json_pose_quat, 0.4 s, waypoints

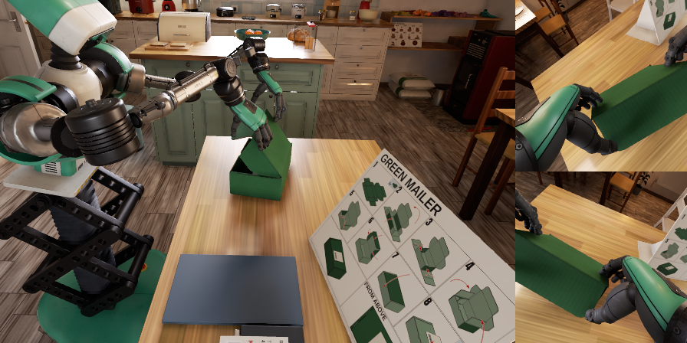R 551 -24 994, -18 30 -94, 97 -12 -23, 72, tips 15 6 125, 21 92 126, 4 95 126, -12 90 121, -28 92 108. L 597 167 993, -30 -21 -93, -93 29 23, 78, tips 15 -1 125, 21 -95 126, 4 -94 125, -12 -95 122, -28 -95 107. Base. Camera 570 -871 1400, 1 85 -52, 100 0 3
{"right": {"position": [0.551, -0.024, 0.994], "rotation": [0.176, -0.749, -0.638, -0.027], "gripper": 0.072, "thumb": [0.015, 0.006, 0.125], "index": [0.021, 0.092, 0.126], "middle": [0.004, 0.095, 0.126], "ring": [-0.012, 0.090, 0.121], "little": [-0.028, 0.092, 0.108]}, "left": {"position": [0.597, 0.167, 0.993], "rotation": [0.187, 0.595, -0.781, -0.007], "gripper": 0.078, "thumb": [0.015, -0.001, 0.125], "index": [0.021, -0.095, 0.126], "middle": [0.004, -0.094, 0.125], "ring": [-0.012, -0.095, 0.122], "little": [-0.028, -0.095, 0.107]}, "base": [0.000, 0.000, 0.000]}

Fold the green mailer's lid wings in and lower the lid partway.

{"right": {"position": [0.553, -0.018, 0.992], "rotation": [0.171, -0.795, -0.575, -0.086], "gripper": 0.074, "thumb": [0.015, 0.004, 0.125], "index": [0.021, 0.089, 0.126], "middle": [0.004, 0.095, 0.125], "ring": [-0.013, 0.088, 0.122], "little": [-0.028, 0.089, 0.109]}, "left": {"position": [0.597, 0.161, 0.990], "rotation": [0.191, 0.656, -0.728, 0.052], "gripper": 0.069, "thumb": [0.015, -0.005, 0.124], "index": [0.021, -0.088, 0.125], "middle": [0.004, -0.089, 0.125], "ring": [-0.012, -0.090, 0.122], "little": [-0.028, -0.091, 0.109]}}
